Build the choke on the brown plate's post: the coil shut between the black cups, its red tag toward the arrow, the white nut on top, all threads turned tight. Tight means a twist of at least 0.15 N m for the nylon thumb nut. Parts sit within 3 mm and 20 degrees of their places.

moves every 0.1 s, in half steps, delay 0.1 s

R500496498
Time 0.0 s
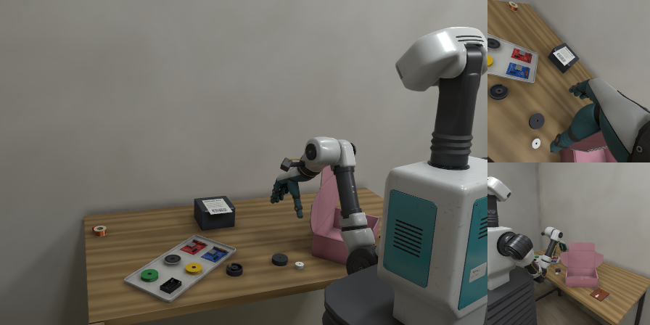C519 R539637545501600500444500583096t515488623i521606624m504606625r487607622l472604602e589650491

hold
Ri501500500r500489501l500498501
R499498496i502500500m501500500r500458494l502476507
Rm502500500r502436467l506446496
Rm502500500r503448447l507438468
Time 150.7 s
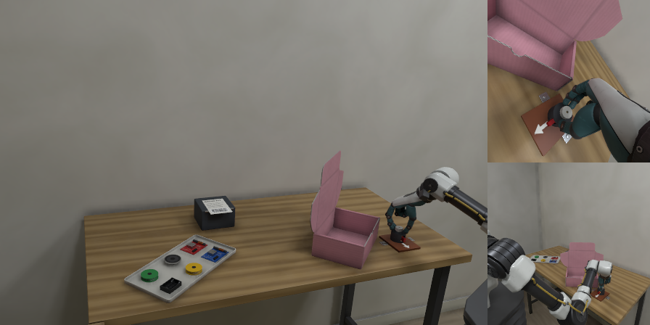C519 R639669585501600500414501551029t515525625i524569626m506569625r490540566l479539559e698635505

R500494500498398500500
R500494500498400500500
R500494498499408502500t500506500i500495500m500495500
R499494496500420502500
R501494494500438500500i500495500
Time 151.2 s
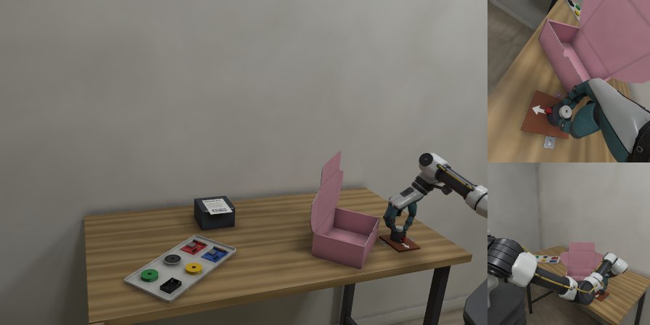C519 R639669585500600500403500475022t515529625i524565626m506565625r490540566l479539559e684621518

R501494494500464500500t500503499i500498499
R501494496500484500500t501510497i499495498m500497498r500500498l500500499
R501494496500492500500t501516495i499493498m500495498r500500497l500500497
R501494496500504500500t501516495i499493498m500494497
R499494496502528500500r500500497
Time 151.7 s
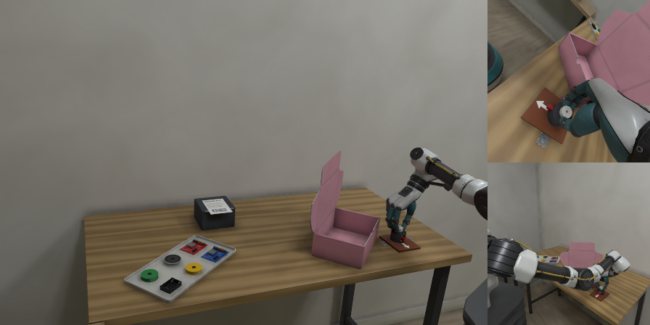C519 R640669585500600500409500459017t515531624i524564625m506563624r490540563l479539557e678615521

R501494498502554500500t502516495i499492498m499493498r500500497l501501498
R501494496502576500500l501501498
R499494496500590500500r500500497l501501498
R499496496500598500500t501514495l500500498
R497494497500600502500t501513496i498493498m500495498r500501497l500500498
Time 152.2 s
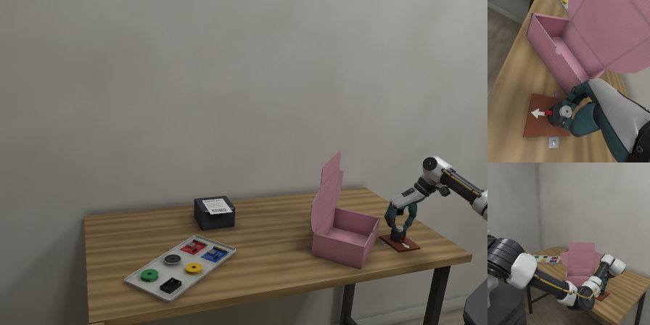C519 R640669585501600500402501520017t515532624i524564625m505563625r490540560l479540554e696630511

R497494497500602502500t501512497l500500498
R497494497500606502500t501511497m501496498l500501498
R498496499500610500500i499494498r499501498
R498496499502612500500
R498494499502614500500t501511497i500495499m500497499r499501499l500501499
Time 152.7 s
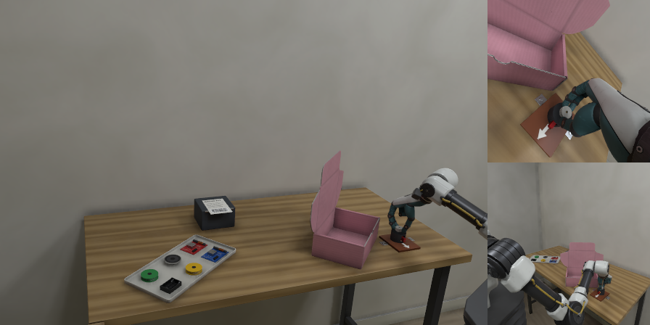C519 R640669585500600500454500589018t515530624i523563625m507563624r490542557l478541551e692641498

R498494499500614498500r500502499
R498496500500616498500
R498496500500614498500
R500496500500616498500t501510497i499497499
R500496500500614498500m500498499
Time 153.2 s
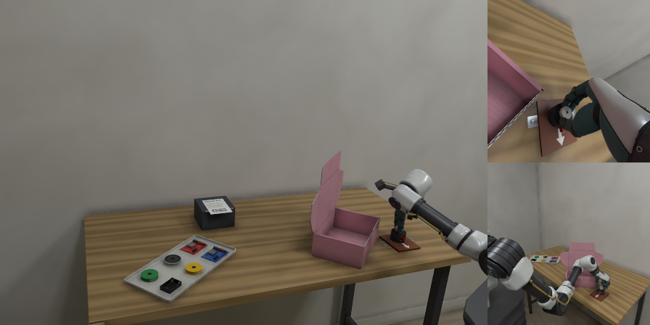C519 R639669585499600500547500589018t514530624i524562625m506563625r490543556l478542551e668641495

R500494500500612498500t502509498i499498499
R500494498500608498500
R500494498500598498500t503513497i500497499m500497499
R501494498498582499500t504514496i500496499
R501494498498560499500t504514496m500496499
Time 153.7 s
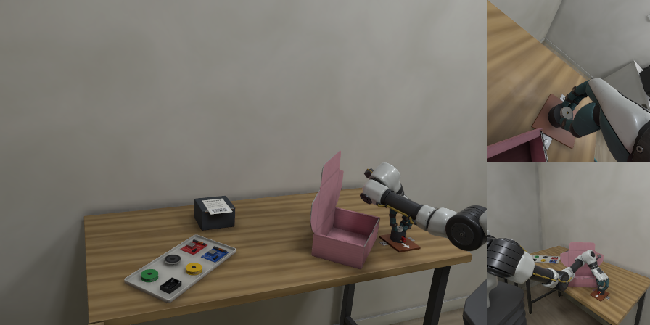C519 R639669585500600501597500524018t513530624i524562625m506563625r490543556l478542551e650623506

R503494497498532499500i499496499
Rt504512497
hold
hold
R501494498498498500500t502506498i500498499m500498499
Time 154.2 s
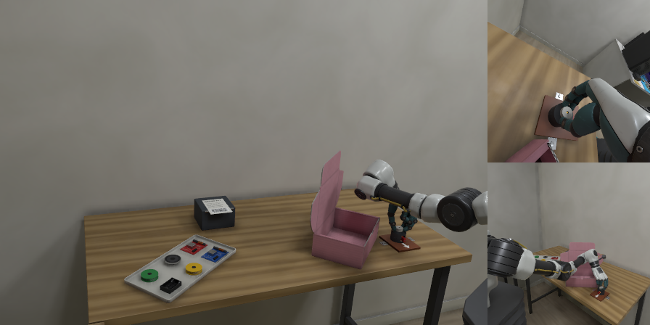C519 R639669585500600501600500510018t514530624i523562625m506563625r490543556l478542551e648617509

R501494498498496500500t500501500i500499500m500500499
R501494498500494500500t500498500i500502500m500502500
R501494498500492500500t500497500i500504500m500504500
R501496496498478500500t501497499i500505500m500505500
R501496494498458500500m500503500
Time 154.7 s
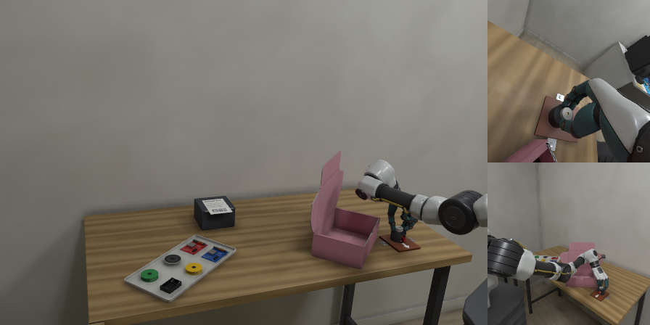C519 R639668586500600501598500517025t514526624i524566625m506567625r490543556l478542551e649620508

R501496494500432500500t500498500r500499501l500500501
R499496496500412500500t500499500i500501500r500498504l500498504
R501496496500398498500i500501500m500501500l501497504
R501496498500392500500t501500500r500498506l500499504
R501496498500390500500i500501500r500500504l500500502
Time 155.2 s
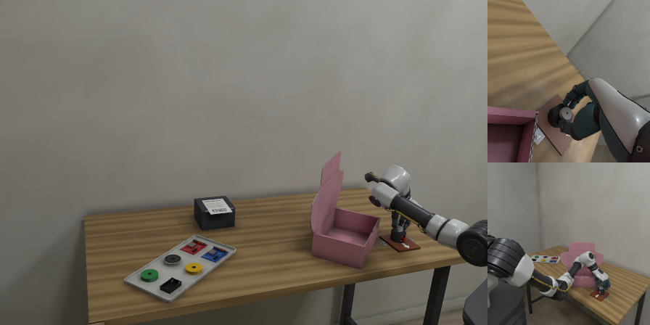C519 R640669585500600500562500578029t514525624i524568625m507569625r490541560l478540555e663638497

R500496498500388500500r500500504l500500502
R499496496500388500500r500500502
R499496496500388500500r500500502l500500502
R499496496500388502500r500500502
R500496498500388502500l501500502
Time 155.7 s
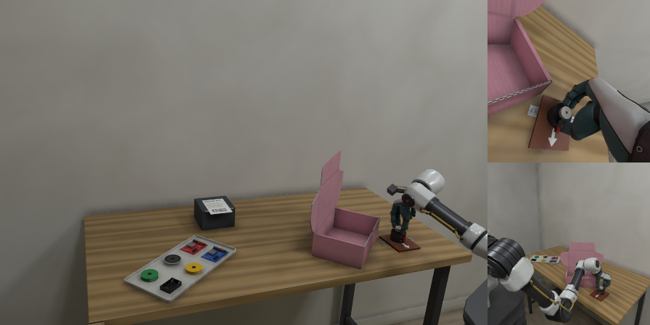C519 R639669585501600500473500596029t515525624i524569625m507569625r490541565l478540557e687643496

R500496498500388502500r500499501
R500494498498392500500
R500494498498394500500l500500501
R500494500499398502500
R502496500499398502500
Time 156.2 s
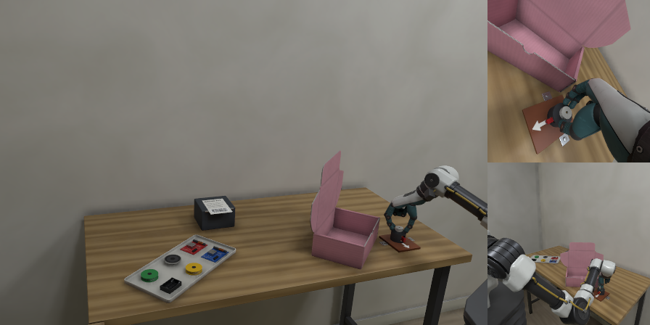C519 R639669585501600501407501537029t515525624i524569625m507569625r490540566l479540559e698633508

R502494500498402500500
R500494498498406500500t500504500i500496500m500496500
R499494496500418500500
R499494494500436500500
R501494494500460500500t500503500i500496500m500496500
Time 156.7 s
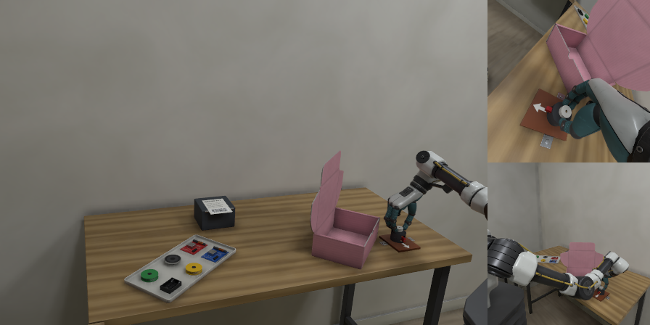C519 R639669585500600500406500466022t515528624i524565625m506565625r490540566l478540559e681618520

R501494494500482500500t500503500
R501496496500492500500i500499500m500499500
R501496496500502500500t501510497i499496498m500497498r500500498l501500498
R501496498502526500500t502515495i499494497m499494497r500500497
R501496498502552500500l501500497
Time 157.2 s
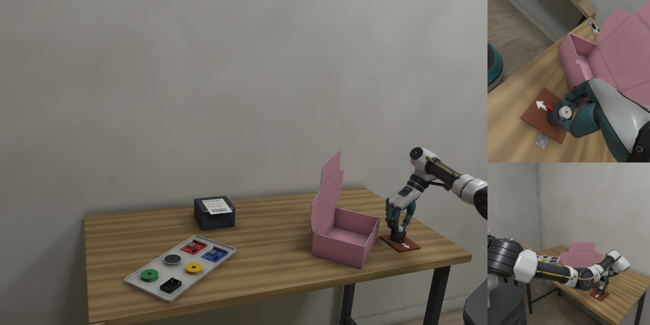C519 R639669585500600500407500463018t515530624i524564625m506563624r490540564l479540558e680617521

R501496496502574500500t501515496i499492498m500494498r500500497
R499494496500588500500t501513496r500500497l500500498
R499494494500596502500m500494498r500500497l500500498
R499496496500600502500r500500497l500500498
R497496497500604502500
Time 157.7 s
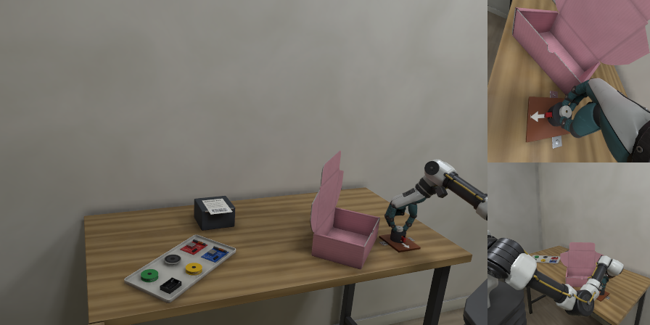C519 R640669585501600500406501534017t515531623i524563625m506563624r490540560l479540555e698632508

R497496497500606500500t502514496r500501497l500501498
R497496497500608500500
R498496499500612500500
R498496499502614500500r499501499l500501498
R498496500502614500500
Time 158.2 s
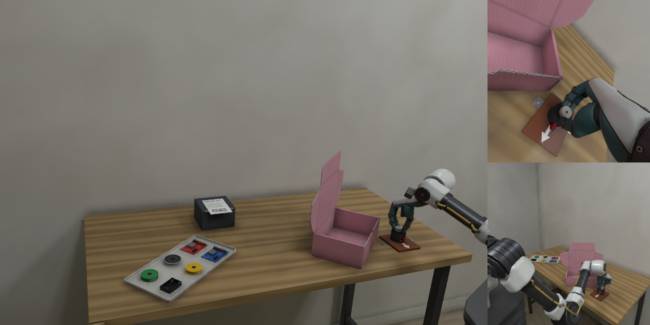C519 R640669585500600500470500595017t514530624i524563625m506562624r490541557l478541552e688643496

R498496500500614498500
R498496500500614498500r500502499
R498496500500614498500
R500496500500614498500
R500496500500612498500
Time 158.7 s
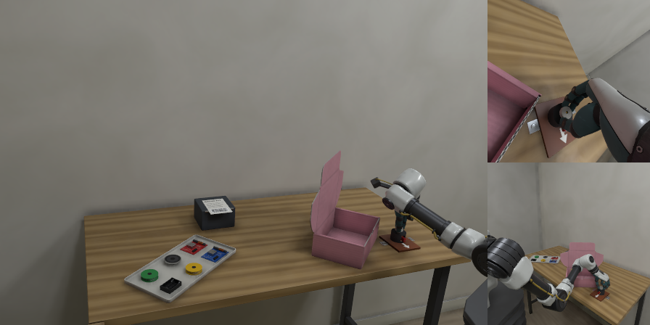C519 R639669585499600500561500579017t513530624i524562624m506562624r490543556l478542551e664639497

R500496500500608498500
R500494500500600498500t504516495i499495499
R501494498498586499500
R501494498498562500500
R501494498498534500500t506515495
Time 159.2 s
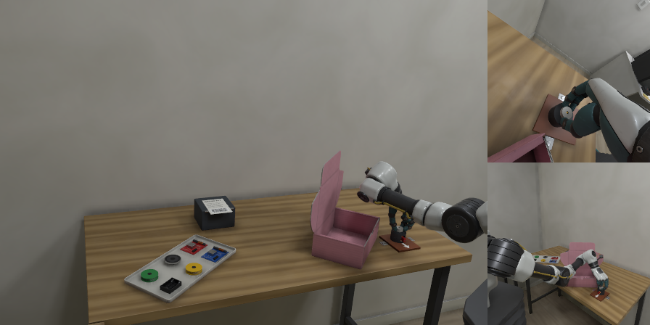C519 R639669585500600501599500515017t512531624i524562625m506562624r490543556l478542551e649619508

hold
hold
hold
Rt503509498i499497499m500497499
R501494498500496500500t500501500i500499500m500499500
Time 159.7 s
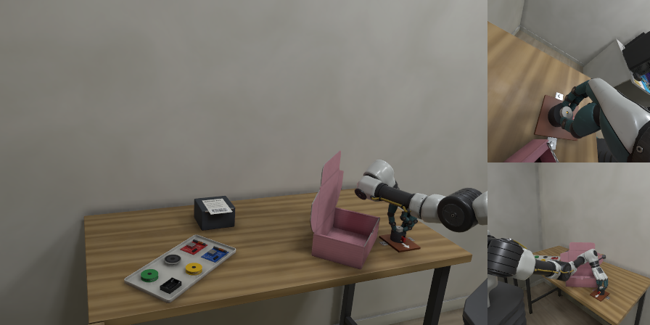C519 R639669585500600500599500510017t514530624i524562625m506562624r490543556l478542551e648617509

R501494498500494500500t500498500i500502500m500502500
R501496498498490500500t500497500i500504500m500504500
R501496498498478500500t501497500i500504500m500504500
R501496496498460499500
R499496494500434500500
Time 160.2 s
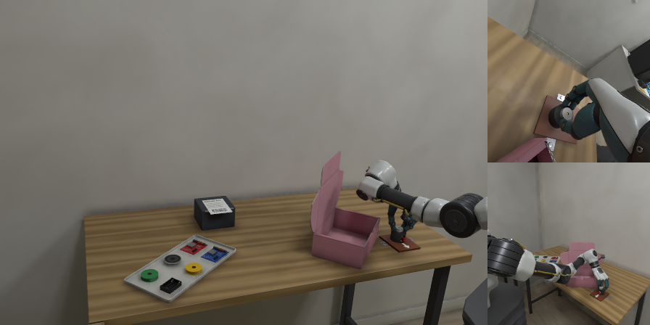C519 R640669586500600500597500525026t513526624i524566625m506567624r490543556l478542551e651623506

R499496494500412500500
R501498496500398500500i500502500r500499502l500499502
R501496498500392500500t501500500m500501500r500499504l500499503
R501496498500388500500t501499500l501497504
R500494498500388500500i500501500m500502500r500499507l501499505
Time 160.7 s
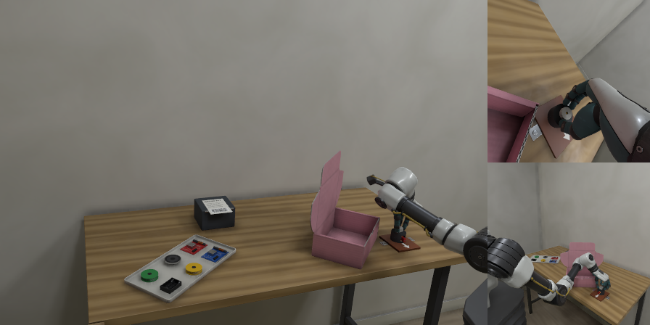C519 R640669585500600500546500589027t514525624i524568625m506568625r490542559l478540554e668641496

R500494498500388500500r500499505
R499496496500388500500r500499505l500500503
R499496496500388500500r500500502
R500496498500388502500m500500501l500500502
R500496498500390502500r500500501
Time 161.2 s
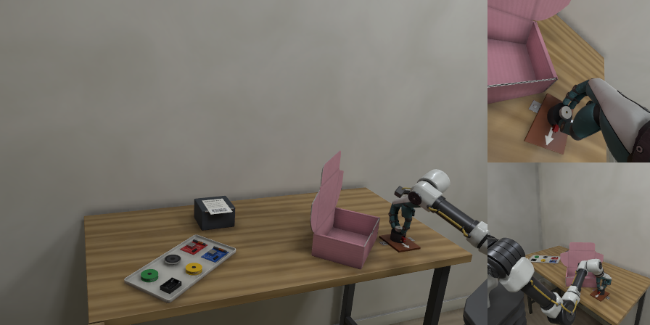C519 R639669585501600500455500589029t514525624i524569625m506569625r490541565l478539558e691642498

R500496498499392502500
R500494498498394500500
R500494500498396500500
R500494498498400500500
R501494498498402500500
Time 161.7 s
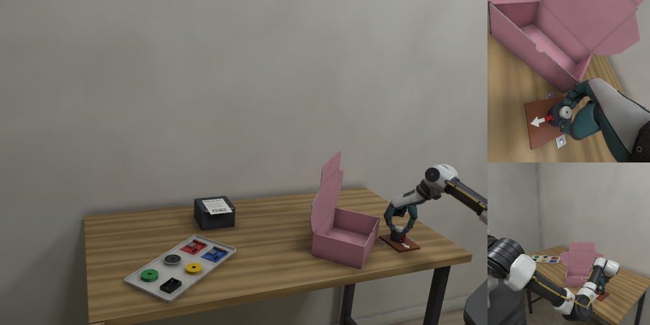C519 R639669585501600500402501521029t514525624i524569625m506569626r490540566l478539559e695630511

R501494498499404502500t501504500i500496500m500495499
R500494498499416502500m500495499
R499494496500436502500i500496500m500495500
R499494494500462500500t500503500i500496500
R501496494502482500500
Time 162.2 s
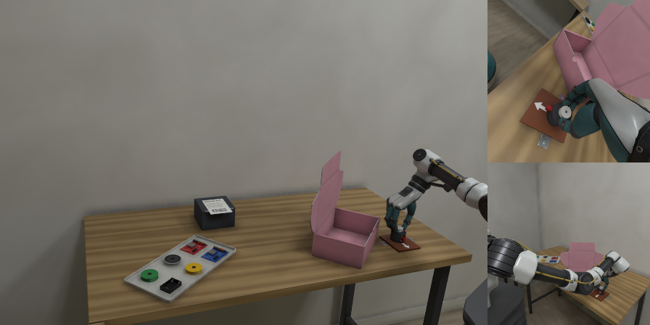C519 R639669585500600500408500461021t515528624i524565625m506564625r490540566l478539559e679616521

R501496496501492498500i500498499m500499499
R503496495501502498500t501509497i499496498m500496498r500500497l501500498
R501496498500526500500t502515496i499493498m500493497
R501496498500552500500t501515495i499493498r500500497l501500497
R501496496500574500500i499492498r500500497
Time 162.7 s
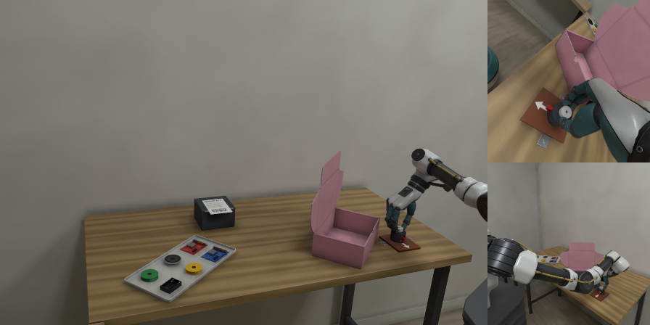C519 R639669585501600500404501473017t515531624i524564625m506562624r490540563l479539557e683620519

R501496494500586500500t501512497r500500497l501500498
R499496494500596502500t501509498i499493499m500495499r500500497l500500498
R499496496502600501500t502511497i499493498m500494498r500500497l500500498
R499496496502604500500t503514496i498492498m500493498l500500498
R497496497500608500500r500501497l500501498
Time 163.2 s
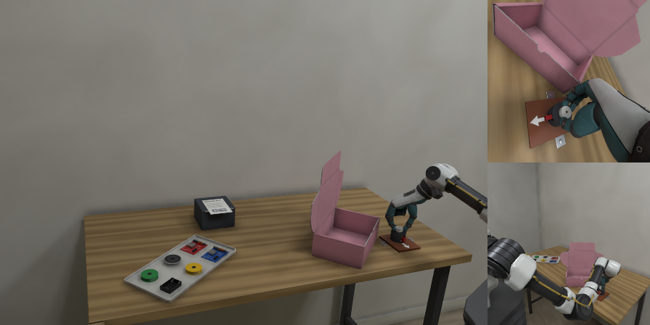C519 R640669585501600500413501550017t514531624i524563625m506562625r490540559l479540554e699634506

R497496497500608500500t503512497i498493498m500494498l500501498
R498496499502612500500t503511497m500495498
R498496499502614500500t503510497i499494498m500496498r499501499l500501499
R498496499502614500500r499501499l500501499
R498496499501614498500i500495498
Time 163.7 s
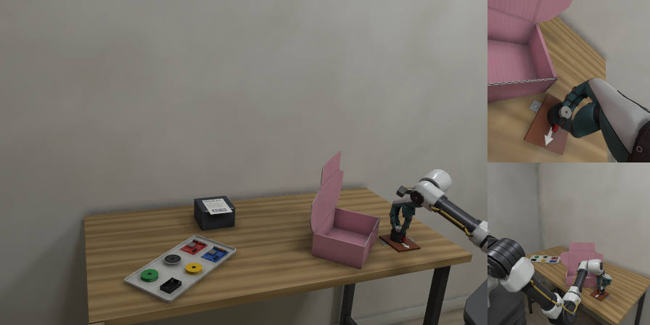C519 R640669585499600500489500599018t515530624i523563625m506561625r490542557l478541552e683644495

R498496499500614498500t502511497r500501499
R498496499500614498500t502513496i499494498
R498496499500614498500t502515495i499493498m500495498r500501499
R498496500500612498500t503516495
R498494500500610498500
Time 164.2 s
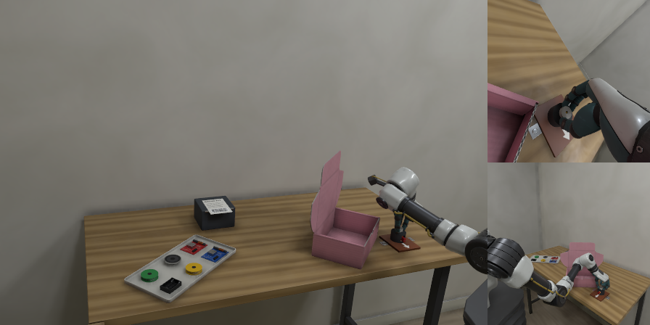C519 R639669585499600500574501567017t514530624i524562625m506561625r490543556l478542551e660635499

R500494500500600498500
R500494500500584498500m500494498
R500494498500562498500
R500494498500534498500
hold
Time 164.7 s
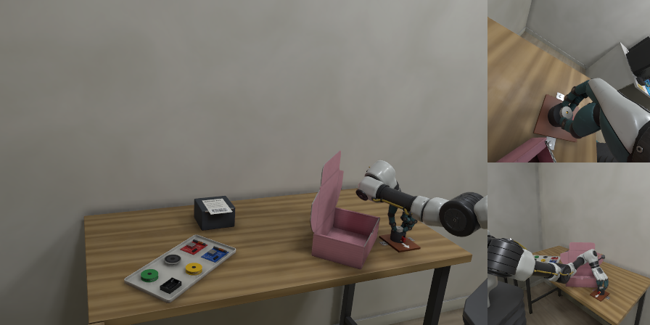C519 R639669585500600500599500511017t514530624i524562625m506562625r490543556l478542551e648618509

hold
hold
R500494500500498500500t503510498i499496499m500496499
R500494500500496500500t500502500i500499500m500499500
R500494500500494500500t500498500i500502500m500502500
R500494498500490500500t500497500i500504500m500504500
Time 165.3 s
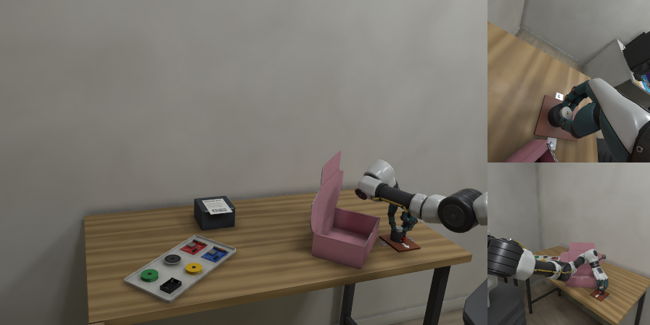C519 R639669585500600501599500511019t513528624i524562625m506563625r490543556l478542551e648618509

R500496498500476498500t501497500i500504500
R501496496498458499500
R499496494498432500500
R501496496500412500500i500502500m500503500r500498503l500499503
R501496496502398500500r500498506
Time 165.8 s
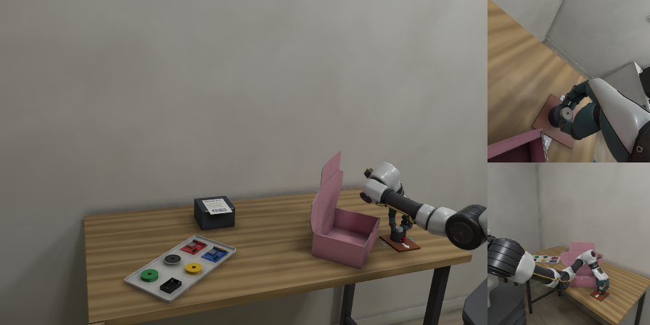C519 R639669585500600499586500552026t514525624i524566625m506566625r490542556l478541552e656631501

R501494498502392500500r500499505l501498506
R500494498500390500500i500501500r500500503
R500496498500388500500t501499500r500500502l500500503
R500496498500388500500r500500502l500500502
R499496496500388500500r500500502l500500502
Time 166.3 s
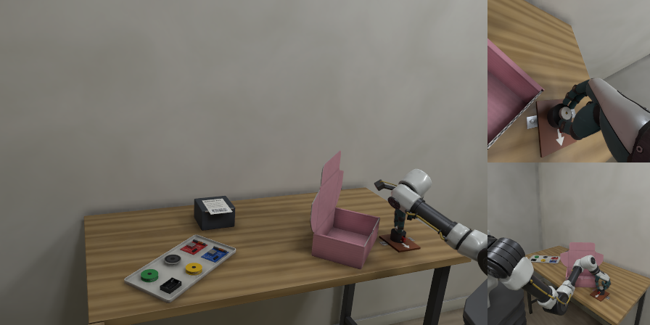C519 R640669585501600500510500600029t515525624i524568625m506569625r490541563l478540558e677643495

R499494496500388500500r500500502
R499496496500388502500r500500502
R500496498499390502500
R500496498499392502500r500500501
R500494500498394500500r500499501
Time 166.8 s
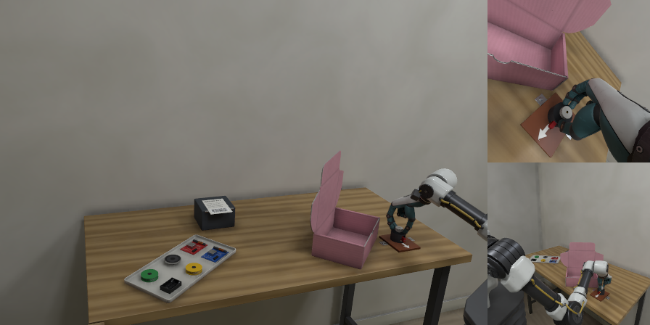C519 R639669585501600500426501567029t515525624i524568625m506569625r490541565l478539559e697637503

R500494500498396500500
R500494498499398502500
R501494498499400502500
R501496498500408500500t500504500i500497500m500495500
R500494498500418500500
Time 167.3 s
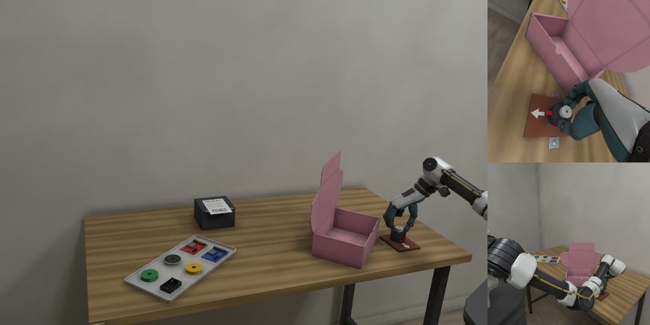C519 R640669585501600500401501489028t515525624i524568625m506568625r490540566l478539559e688624516

R499494496500436500500i500497500m500495500
R499494494500462500500t500503500i500497500
R501496494500482500500t500499500i500501500m501500500
R503496495500492500500t500505499i499499500m500498499r500500499
R501496496500502500500t501512497i499496499m500495498r500500497l501500498
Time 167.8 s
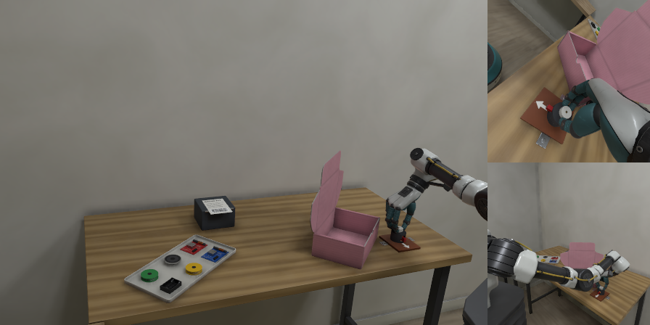C519 R639669585500600500409500458021t515528624i524565625m506564625r490540566l478539559e677615522

R501496496500526500500t501513497i499495499m499494498
R501496498502552500500t500507498i500497499m500496498r500500497l501501497
R501496496502574500500t501508497m500496498r500500497
R499494496500588500500t501510497i499496499m500495498l500500498
R499496496500596502500t501511497i499494499m500493498r500500497l500500498
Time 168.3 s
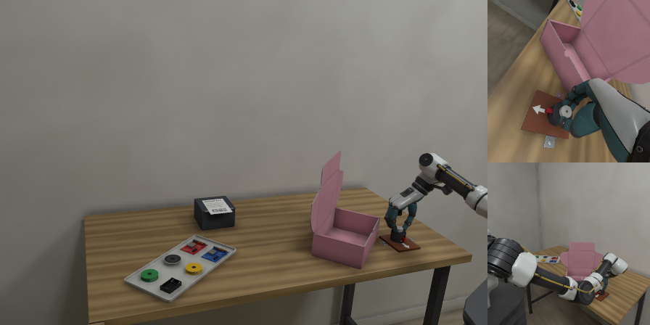C519 R640669585501600500400501501018t515531623i524564625m506563625r490540561l479540556e692627514

R499496496500600502500t501513496i499494498m500493497l500500498
R497496497500602500500r500501497l500501498
R497496497500606500500t501514496i499493498m499492497l500501498
R497494497502610500500r500501498l500501498
R498494499502612500500r500501498l500501498
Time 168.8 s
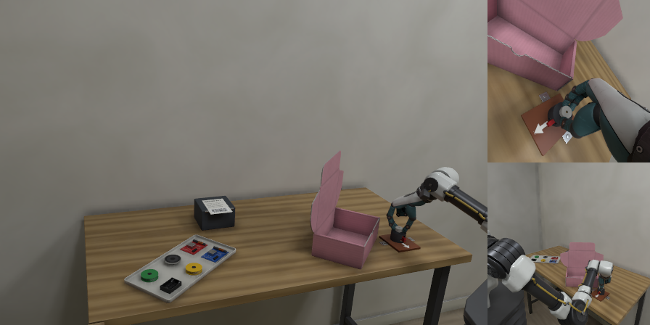C519 R640669585500600500437501578017t515531623i524563625m506562625r490541558l478541552e696639501

R498496499500612500500
R498496500500614500500
R498496500502614500500t502515496r499502499
R500496500501614498500
R500496500500614498500
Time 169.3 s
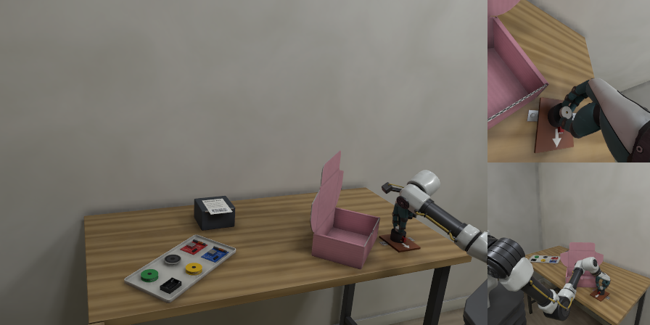C519 R639669585499600500527500596017t514530624i524562624m506561624r490543556l478542551e673643494

R500496500498616499500
R500494500500614498500
R500494498500608498500t504515496i499497499m500494498
R500494498500600498500
R501494498498584499500t506514496
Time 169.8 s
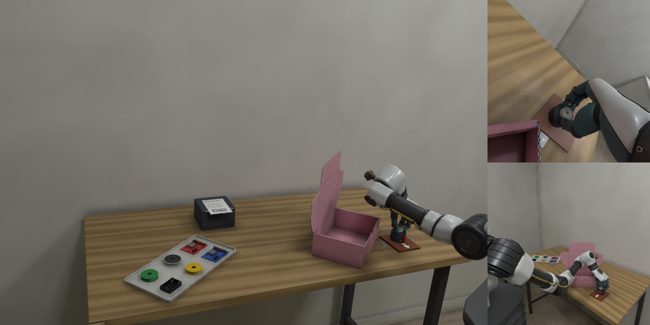C519 R639669585499600501593500538017t512530624i523561624m506562625r490543556l478542551e653627504

R501494498498562499500m500494498
R501494496498534499500t507513497i500498500
hold
hold
Rt508511497i499498499
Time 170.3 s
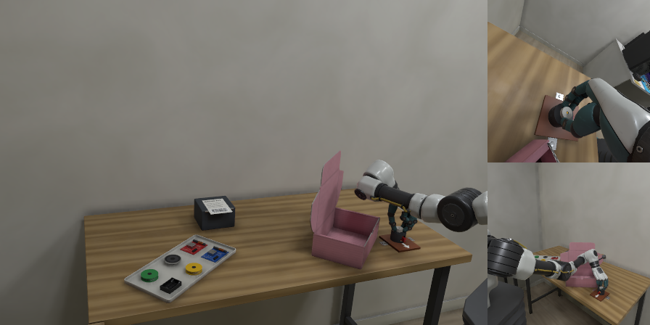C519 R639669585500600501599500510017t512530624i524562625m506562625r490543556l478542551e648617509

Rt507509498m500495498
Rt502504499i500499500m500498499
R501496498498496500500t499500500i500501500m500501500
R501496498498494500500t499497500i500503500m500503500
R501496496500494500500t500496500i500505500m500505500
